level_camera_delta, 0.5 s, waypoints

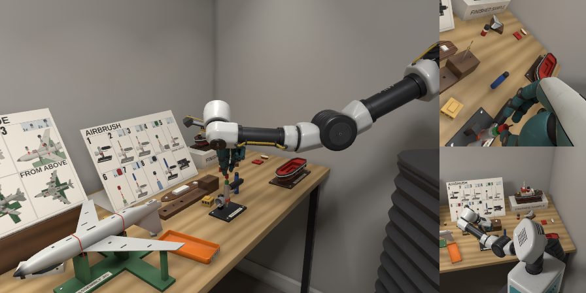R 22 382 941, 0 100 0, 40 0 92, 17, tips 15 31 124, 24 64 125, 7 64 125, -10 40 66, -21 39 59. Base. Camera 538, 0 31 95, 100 0 0

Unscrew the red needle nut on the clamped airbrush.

R499516500500511501502t500498501i500500501m500500501r500500501l500500500 B500500500
